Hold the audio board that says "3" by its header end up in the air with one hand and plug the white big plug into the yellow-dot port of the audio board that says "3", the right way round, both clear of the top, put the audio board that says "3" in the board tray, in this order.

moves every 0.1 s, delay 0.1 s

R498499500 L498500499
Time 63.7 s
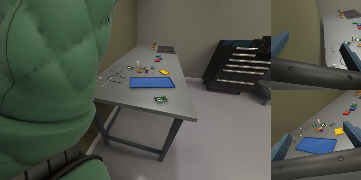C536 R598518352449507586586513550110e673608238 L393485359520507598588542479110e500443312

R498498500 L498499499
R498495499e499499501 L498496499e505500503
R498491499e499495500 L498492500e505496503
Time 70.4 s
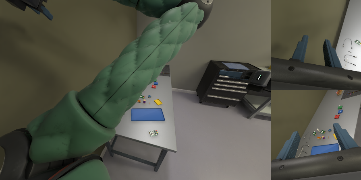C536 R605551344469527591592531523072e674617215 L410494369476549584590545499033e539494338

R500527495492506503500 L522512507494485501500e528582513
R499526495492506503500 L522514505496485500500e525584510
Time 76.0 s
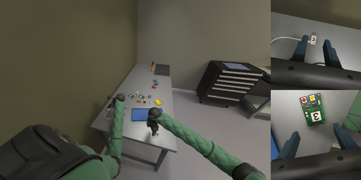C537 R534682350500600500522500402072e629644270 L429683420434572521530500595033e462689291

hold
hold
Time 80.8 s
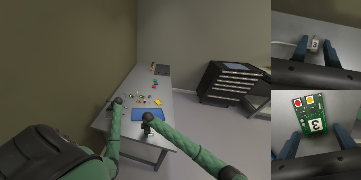C537 R524697353500600500500500400072e617653270 L422695422434572521530500595033e459690289

R500499498500500500460 L500499498501500500500
R500499498500500500460 L500498498
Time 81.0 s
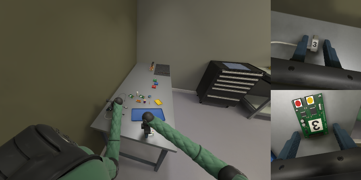C537 R524698353500600500500500400060e617653270 L423695422434572521531501595022e459690288

R500498499500500500490
R500498499500500500490
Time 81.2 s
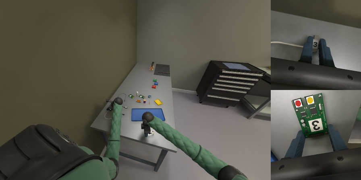C537 R524698353500600500500500400049e617654270 L423695422434572522531500595013e459690288

R500499499500500500490
hold
R501495499 L500494499
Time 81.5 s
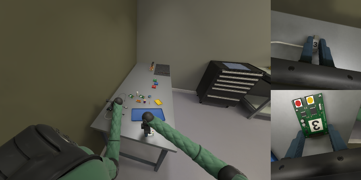C537 R524698353500600500500500400049e617653270 L423695422434572522531500595013e459690288

R501488499 L500488499e498498508
R500478499 L501478499e499497511
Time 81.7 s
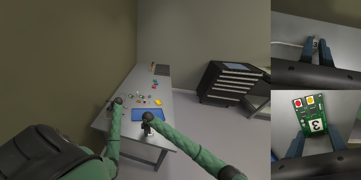C537 R524696353500600500500500400049e617653270 L423694422434572522531500595013e459690288

R500469498 L500469499e500497514
R500465498 L500465498e502496516
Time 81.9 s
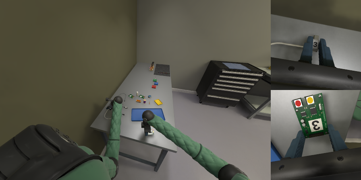C537 R524692353500600500500500400049e618652271 L423690422434572522531499595013e458690289

R500467498 L500467498e502496516
R500474499 L501474499e502496514
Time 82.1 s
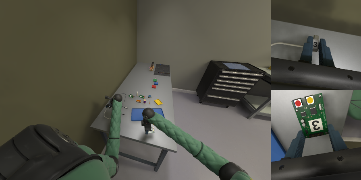C537 R524685353500600500500500400049e619651272 L423683422434572522531500595013e459689291

R500487499 L500486499
hold
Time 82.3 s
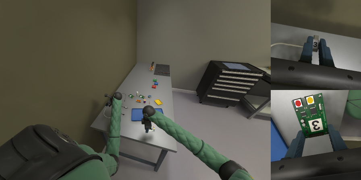C537 R524680353500600500500500400049e619649274 L423678422434572522531499595013e459688294

hold
hold
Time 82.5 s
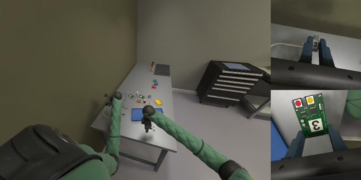C537 R524680353500600500500500400049e619649274 L423678422434572522531500595013e459688294

hold
hold
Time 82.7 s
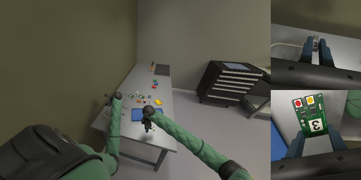C537 R524680353500600500500500400049e619649274 L423678422434572522531500595013e459688294

hold
hold
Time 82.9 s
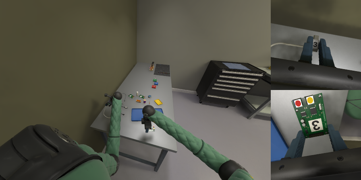C537 R524680353500600500500500400049e619649274 L423678422434572522531500595013e459688294

hold
hold
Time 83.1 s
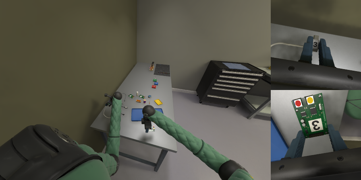C537 R524680353500600500500500400049e619649274 L423678422434572522531500595013e459688294

L500498498
hold
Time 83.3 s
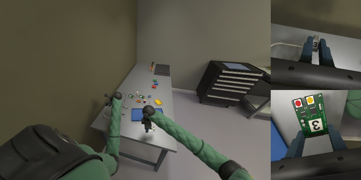C537 R524680353500600500500500400049e619649274 L423678422434572522531500595013e459688294

hold
hold
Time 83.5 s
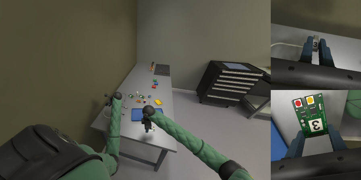C537 R524680353500600500500500400049e619649274 L422678422434572522531500595013e459688294

hold
hold
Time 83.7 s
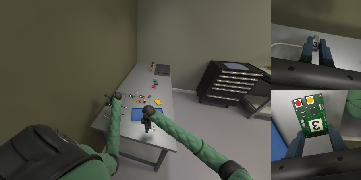C537 R524680353500600500500500400049e619649274 L422678422434572522531500595013e459688294

hold
R500494499500499503500 L502489498503503500500
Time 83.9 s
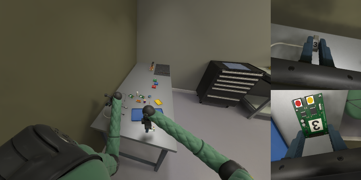C537 R524680353500600500500500400049e619649274 L422678422434572522531500595013e459688294

R499488500498499507500 L505479498506507501500
R499481500497498510500 L508469497509511502500e490503490
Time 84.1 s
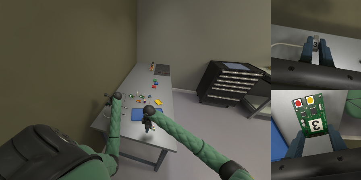C537 R524679353497600499501499400049e619649274 L423676421434571525533497594013e459689293

R499478499496497513500 L510462497511514502500e485504488
R499476499496497514500 L511459497513515502500e483503487
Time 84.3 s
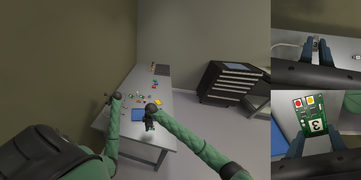C537 R523675353489599496503497400049e619649273 L425669421436568536542491591013e457689290

R498477500495497514500e503500498 L511460497513515502500e484503488
R498476500495497514500e508492502 L513461496513515502500e483502487
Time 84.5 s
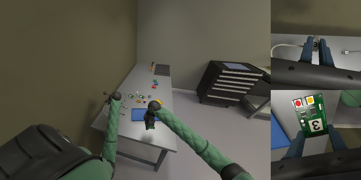C537 R523670353479598493505494400049e620650272 L427661421440563549551484584013e453690287

R499476501495497515500e513487504 L515463495513515502500e482502486
R500475501496497515500e509491502 L517467493513515502500e481502483
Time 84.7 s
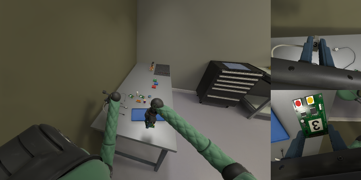C537 R522665354470595489508491401049e622649272 L430653420445558560560477576013e450691284

R499474500496497515500 L520470491513516502500
R498475499495497514500 L522474489513515502500
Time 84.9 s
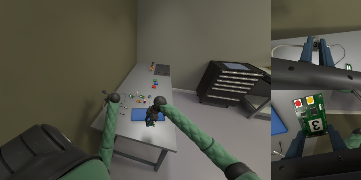C537 R522660354460590485512489401049e624646272 L434646419451551571569472567013e445692279

R499475500495496514500 L525477487513515502500
R500475501495496515500 L529482485513516502500e477501472
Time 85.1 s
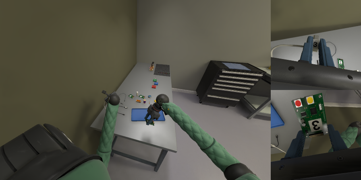C537 R522655355451585481515487402049e624647272 L438641417459543580576467556013e442692275

R500475501496497515500 L531486484513516502500e475500470
R500475502496497514500 L533490481513516502500e477498467
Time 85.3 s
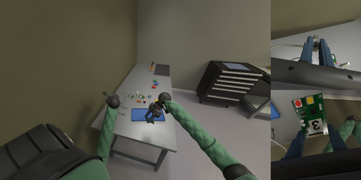C537 R522650355443579476520485403049e623648272 L445638414468535588582463544013e437692268

R500475502495497514500 L535492480513515502500e480497466
R501475502495497515500 L537494478514515502500e479496466
